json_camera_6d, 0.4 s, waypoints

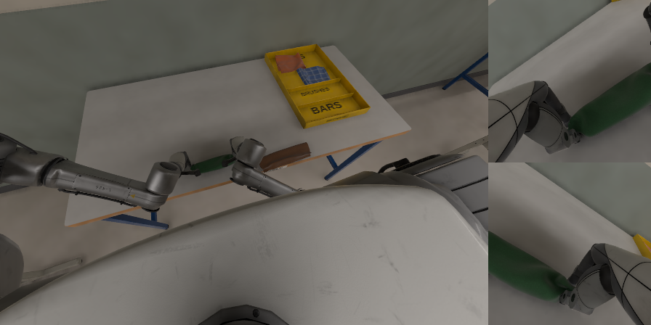R -36 -28 731, -7 46 89, -28 -86 42, 0, tips 17 38 135, 19 53 135, 7 48 68, -12 46 60. L -232 30 702, 7 42 91, 28 86 -42, 0, tips 16 -36 135, 19 -52 135, 7 -49 68, -11 -47 60. Base. Camera 1462, 0 -44 -90
{"right": {"position": [-0.036, -0.028, 0.731], "rotation": [-0.959, 0.216, -0.185, -0.276, -0.863, 0.423], "gripper": 0.000, "thumb": [0.017, 0.038, 0.135], "index": [0.019, 0.053, 0.135], "middle": [0.007, 0.048, 0.068], "ring": [-0.012, 0.046, 0.060]}, "left": {"position": [-0.232, 0.030, 0.702], "rotation": [0.959, -0.279, 0.057, 0.277, 0.864, -0.421], "gripper": 0.000, "thumb": [0.016, -0.036, 0.135], "index": [0.019, -0.052, 0.135], "middle": [0.007, -0.049, 0.068], "ring": [-0.011, -0.047, 0.060]}, "base": [0.000, 0.000, 0.000]}

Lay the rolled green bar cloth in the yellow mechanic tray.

{"right": {"position": [-0.036, -0.028, 0.731], "rotation": [-0.959, 0.216, -0.185, -0.276, -0.863, 0.423], "gripper": 0.000, "thumb": [0.023, 0.081, 0.111], "index": [0.027, 0.012, 0.106], "middle": [0.007, 0.048, 0.068], "ring": [-0.012, 0.046, 0.060]}, "left": {"position": [-0.233, 0.028, 0.704], "rotation": [0.959, -0.279, 0.057, 0.277, 0.864, -0.420], "gripper": 0.000, "thumb": [0.022, -0.081, 0.111], "index": [0.027, -0.012, 0.107], "middle": [0.007, -0.048, 0.068], "ring": [-0.011, -0.047, 0.060]}, "base": [0.000, 0.000, 0.000]}
